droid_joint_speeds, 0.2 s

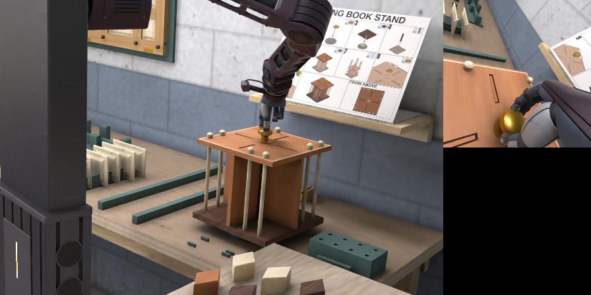R joints 68 44 -108 98 48 -26 28, 471 -97 279, 0 -1 -100, 66 75 0, 31, tips 13 18 104, 20 62 105, 5 62 105, -8 34 55, -18 33 49. Torso joints 924. Base. Camera -729 -1256 696, 65 71 -27, 75 -66 6

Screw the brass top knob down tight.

[-0.12, 0.04, 0.16, 0.06, -0.22, -0.14, 0.23, 0.81, 0.007, 0.047, -0.027, -0.004, -0.028, -0.010, -0.005, -0.029, -0.011, 0.000, 0.000, -0.005, 0.000, 0.000, 0.000, 0.000, 0.000, 0.000, 0.00]
